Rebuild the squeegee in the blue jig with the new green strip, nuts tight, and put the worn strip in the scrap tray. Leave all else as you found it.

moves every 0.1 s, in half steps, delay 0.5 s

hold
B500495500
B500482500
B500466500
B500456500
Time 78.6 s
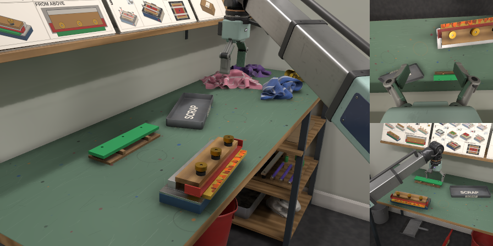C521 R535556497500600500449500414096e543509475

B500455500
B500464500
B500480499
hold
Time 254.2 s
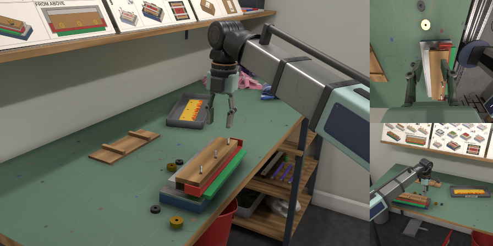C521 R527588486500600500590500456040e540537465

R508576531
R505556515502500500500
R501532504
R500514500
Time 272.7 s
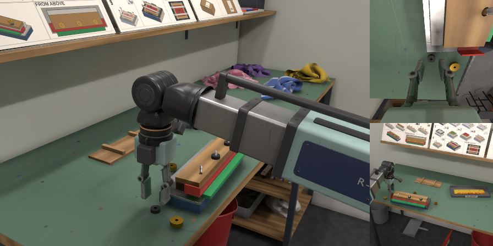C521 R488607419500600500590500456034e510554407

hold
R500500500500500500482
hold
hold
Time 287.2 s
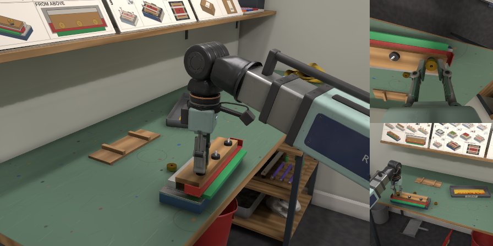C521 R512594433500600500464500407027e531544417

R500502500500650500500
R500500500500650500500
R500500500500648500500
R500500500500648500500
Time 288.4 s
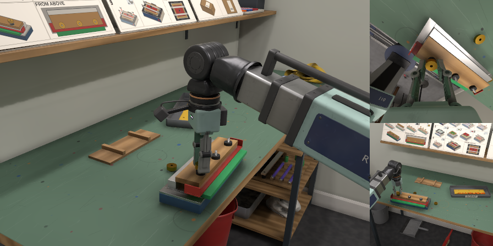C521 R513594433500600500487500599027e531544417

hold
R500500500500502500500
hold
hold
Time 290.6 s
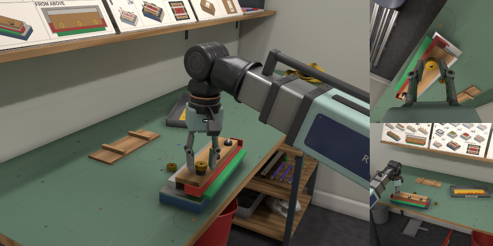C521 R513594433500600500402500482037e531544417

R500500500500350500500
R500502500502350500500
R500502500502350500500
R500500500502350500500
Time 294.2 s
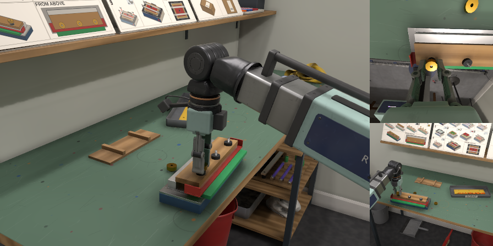C521 R512595433500600500541500591025e531544417

R502500500500400500500
R500500500500362500500
R500498500500352500500
R500498500500350500500
R500500500500350500500
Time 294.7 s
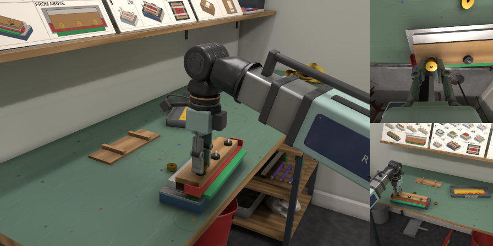C521 R512595433500600500546500589025e531544417

R500500500500350500500
R500500500500350500500
R500500500500350500500
R500500500500350500500
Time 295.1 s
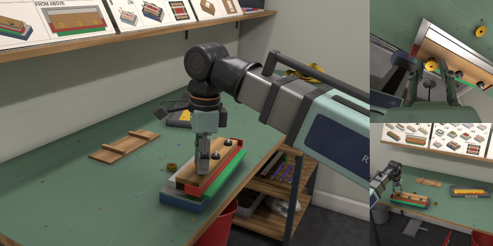C521 R513595433500600500491500600037e531544417

R500500500500350500500
R500500500500350500500
R500500500500350500500
R500500500500350500500
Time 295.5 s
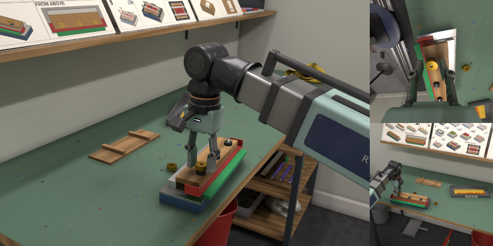C521 R513595433500600500411500546037e531544417

R500500500500350500500
R500500500500350500500
R500500500500350500500
R500500500500350500500
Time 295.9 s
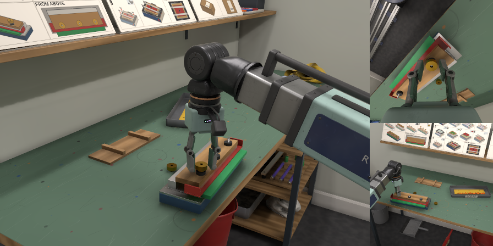C521 R513595433500600500408500460037e531544417

R500500500500350500500
R500500500500350500500
R500500500500350500500
R500500500500358500500
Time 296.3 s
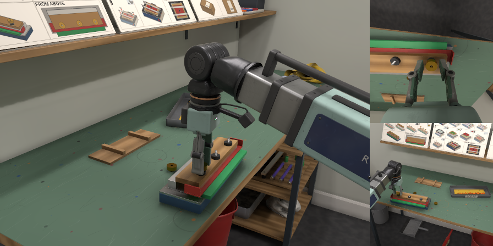C521 R513595433500600500473500404037e531544417

R500500500500398500500
R500500500500454500484
R500500500500530500500
R500500500500592500500
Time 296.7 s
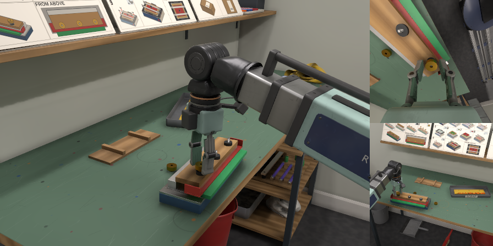C521 R513595433500600500558500419037e531544417

R500500500500632500500
R500500500500646500500
R500500500500650500495
R500500500500650500500
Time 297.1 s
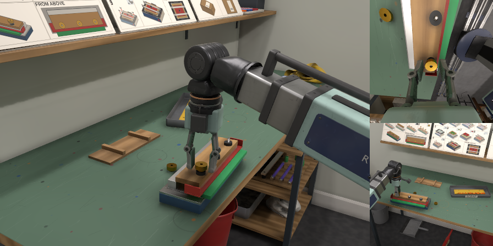C521 R513595433500600500595500469037e531544417

R500500500500650500500
R500500500500650500500
R500500500500650500500
R500500500500650500500
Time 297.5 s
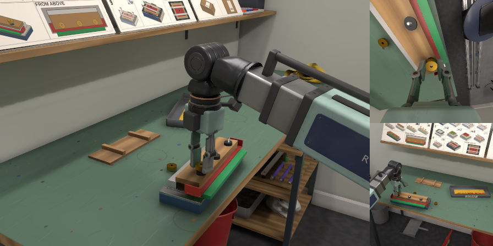C521 R513595433500600500559500419025e531544417

R500500500500650500500
R500500500500652500500
R500500500500652500500
R500500500500650500500
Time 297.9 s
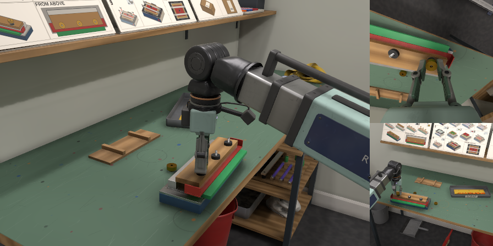C521 R513595433500600500474500403025e531544417

R500500500500650500500
R500500500500650500500
R500500500500650500500
R500500500500650500500
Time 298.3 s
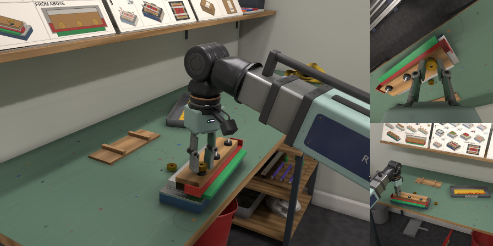C521 R513595433500600500408500460025e531544417

R500500500500650500500
R500500500500650500500
R500500500500650500500
R500500500500642500500
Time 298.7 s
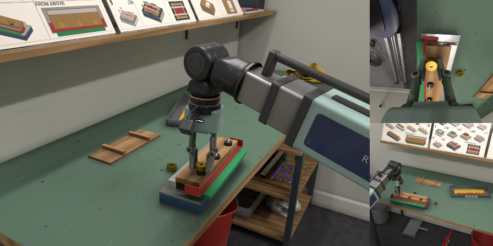C521 R513595433500600500411500546025e531544417

R500500500500602500500
hold
hold
hold
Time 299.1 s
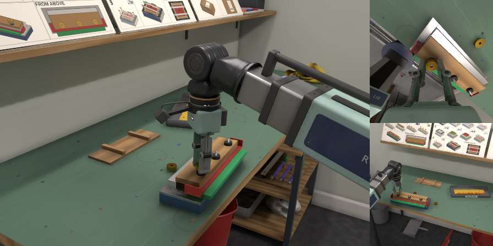C521 R513595433500600500480500598025e531544417

R500500500500502500500
hold
hold
hold
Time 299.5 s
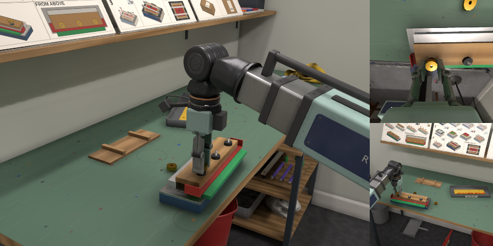C521 R513595433500600500542500591025e531544417

R500500500500450500512
R500500500500400500500
R500500500500364500500
R500500500500354500500
R500500500500352500500
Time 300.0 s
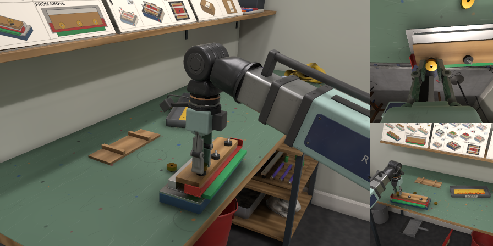C521 R513595433500600500546500589025e531544417

R500500500500350500500
R500500500500350500500
R500500500500350500500
R500500500500350500500
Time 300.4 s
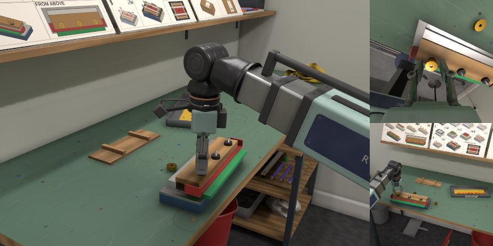C521 R513595433500600500502500600038e531544417

R500500500500350500500
R500500500500350500500
R500500500500350500500
R500500500500350500500
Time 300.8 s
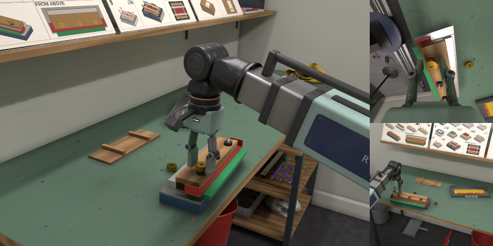C521 R513595433500600500417500556037e531544417

R500500500500350500500
R500500500500350500500
R500500500500350500500
R500500500500350500500
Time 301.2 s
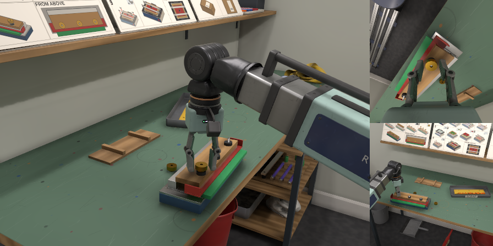C521 R513595433500600500404500471037e531544417

R500500500502350500500
R500500500502350500500
R500500500502348500500
R500500500500350500500
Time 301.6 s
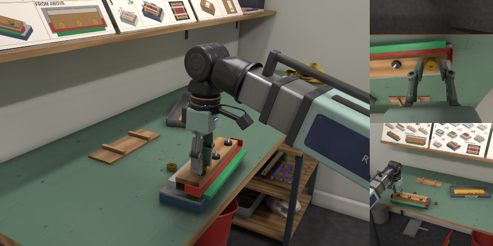C521 R513595433500600500463500407037e531544417

R500500500500358500500
R500500500500400500500
R500500500500454500479
R500500500500530500500
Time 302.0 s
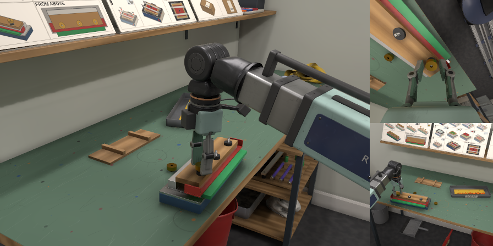C521 R513595433500600500549500413037e531544417

R500500500500592500500
R500500500500632500500
R500500500500646500500
R500500500500648500500
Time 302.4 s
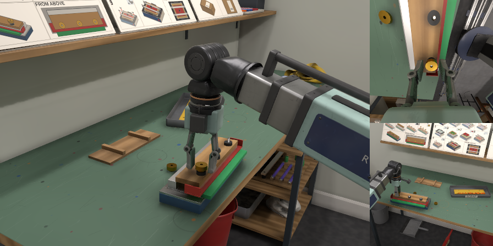C521 R513595433500600500595500468037e531544417

R500500500500650500500
R500500500500650500500
R500500500500650500500
R500500500500650500500
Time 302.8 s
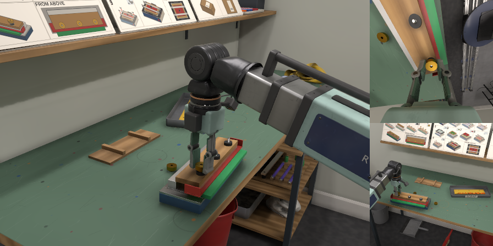C521 R513595433500600500567500426025e531544417

R500500500500650500500
R500500500500650500500
R500500500500650500500
R500500500500650500500
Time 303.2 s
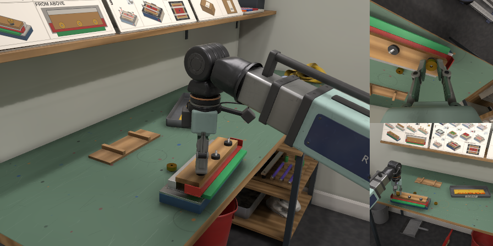C521 R513595433500600500485500401025e531544417

R500500500500650500500
R500500500500650500500
R500500500500648500500
R500500500500640502500
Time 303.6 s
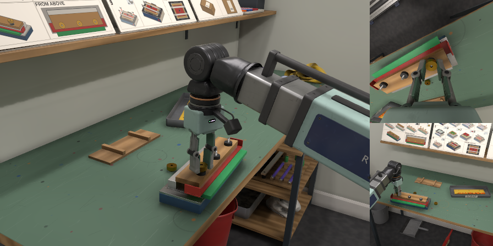C521 R513595433500600500414500450025e531544417

R500500500500626502500
R500500500500604500500
R500500500500582500500
R500500500500552500500
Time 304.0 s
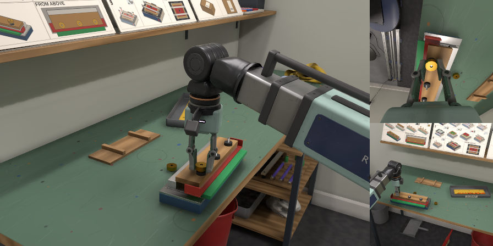C521 R513595433500600500406500535025e531544417

hold
hold
hold
hold
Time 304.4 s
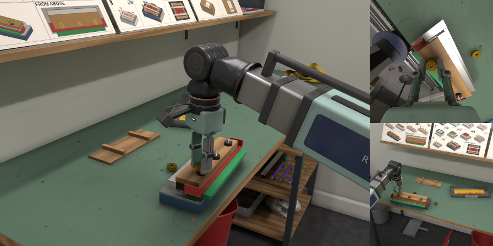C521 R513595433500600500452500588025e531544417

R500500500500516500500
R500500500500534500500
R500500500500556500500
R500500500500566500500
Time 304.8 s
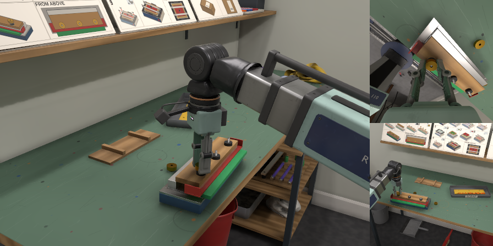C521 R513595433500600500467500594025e531544417

R500500500500566500500
R500500500500556500500
R500500500500538500500
hold
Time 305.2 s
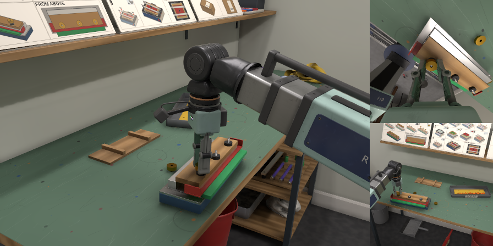C521 R513595433500600500478500598025e531544417

hold
hold
hold
R500500500500504500515
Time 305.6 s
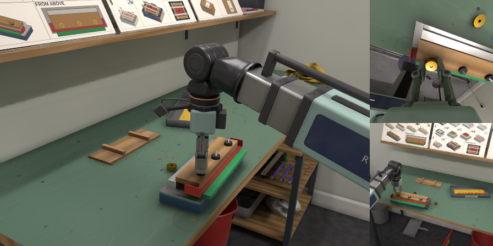C521 R513595433500600500513500599025e531544417

hold
hold
hold
R500492500
R500476500
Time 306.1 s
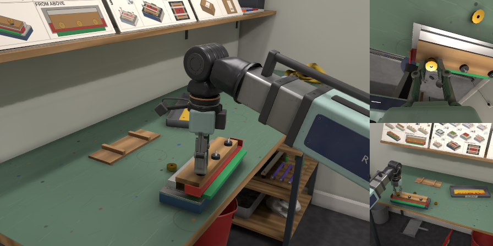C521 R513595433500600500518500598025e531544417

R496466509500488500500
R487464525500470500500
R480472541500440500500
R474482552500406500500
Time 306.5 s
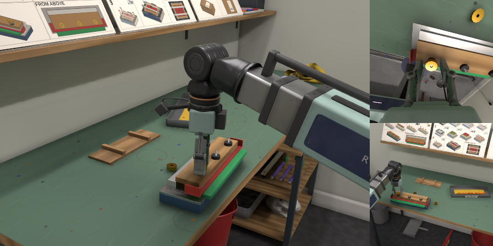C521 R513595433500600500519500598040e531544417

R469490559500382500500
R465496568500370500500
R460502575500366500500
R459506580500364500500
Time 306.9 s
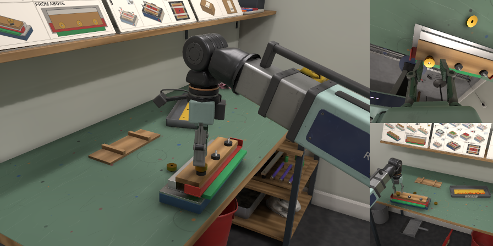C521 R511589435500600500509500600040e530540419

R460514577500364500500
R464522573500362500500
R467536562500362502500
R473548550500362502500
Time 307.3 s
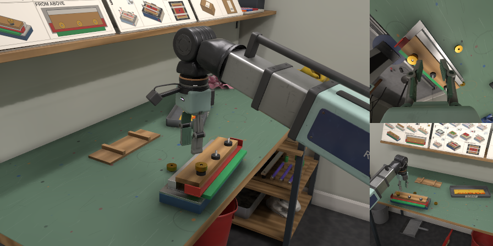C521 R506588445500600500444500583040e524538428

R481558538502366502500
R485566529502372500500
R491562518502390500500
R496550509500416500500
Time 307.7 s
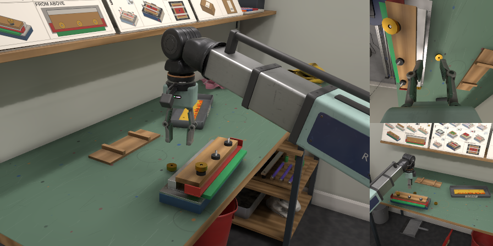C521 R500590457500600499404500527040e517539441

R499534504500446500500
hold
hold
hold
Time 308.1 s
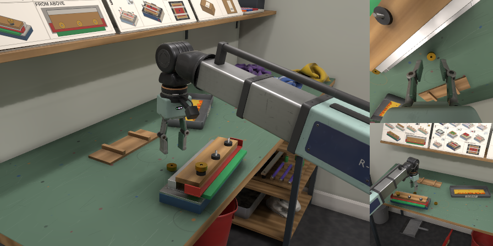C521 R496599465500600500414500449040e513547447

hold
hold
hold
hold
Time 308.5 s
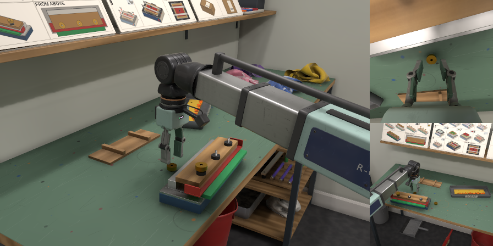C521 R495606466500600500440500420040e513553449

R500514500
R500528500
R500538498
R500536498
R500524498
R498514500
hold
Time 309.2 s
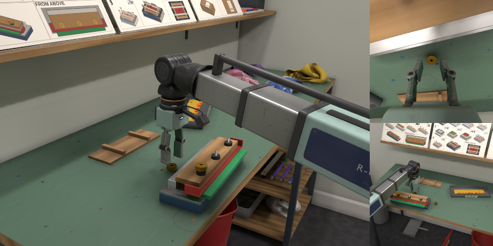C521 R495607466500600500440500420040e513553449

hold
hold
R502500500500500500481
hold
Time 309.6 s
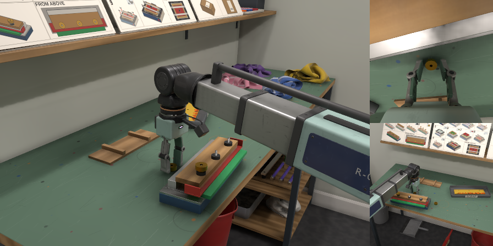C521 R495613466500600500440500420040e513558448

hold
R500500500
hold
R500500500500500500494
hold
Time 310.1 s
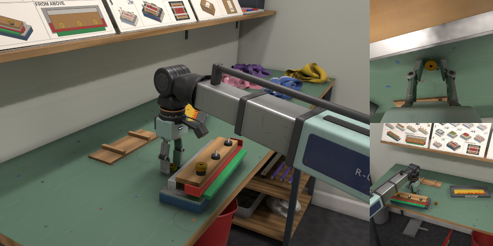C521 R495613466500600500440500420040e513559448

hold
R500490500
R500480500
R500466500
R500456500500494500500
R500446500500466500500
R502440500500432500500
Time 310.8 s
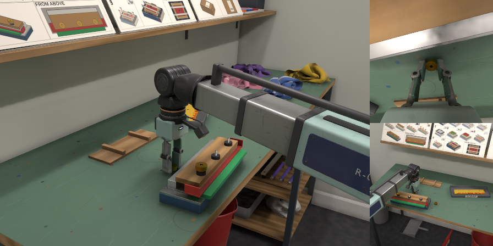C521 R495613466500600500440500420026e513559448

R507438496500400500500
R513436493500382500500
R520440490500374500500
R528446486500370500500
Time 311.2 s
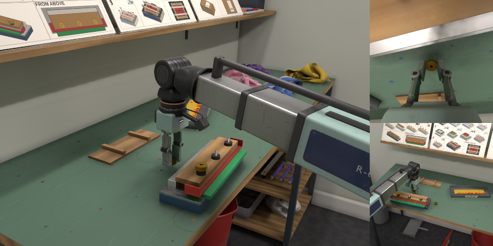C521 R495609466500600500441500419026e513555448

R537456482500368500500
R549464478500368500500
R558474472500368500500
R567484468500368500500
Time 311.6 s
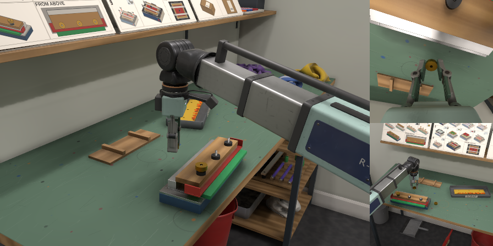C521 R496598465500600500487500401026e514546448

R569494468500368500500
R565500469500370500500
R558504472502376500500
R552508475502388500500
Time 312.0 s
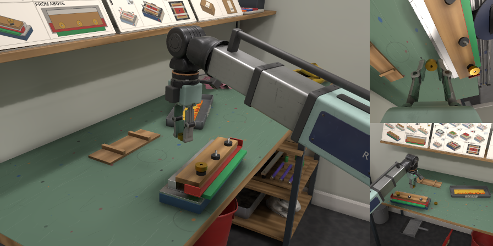C521 R502590463500600500560500420026e519539445

R543514481500412498500
R532516485500438498500
R516512491500466498500
R507506495
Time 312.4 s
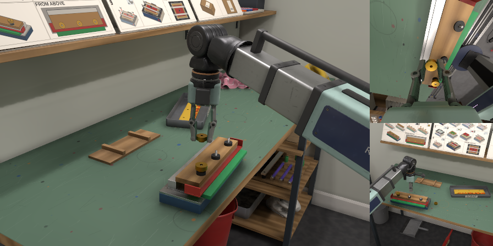C521 R515588457499600500600501495026e530538440

hold
hold
R500500500
hold
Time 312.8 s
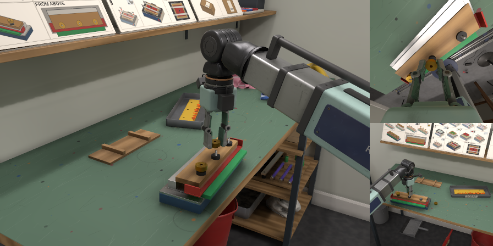C521 R522590453500600500590500544026e537540436

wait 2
R500502500
R500506500
R500508500
R500510500
R500510500
R500512500500498502500
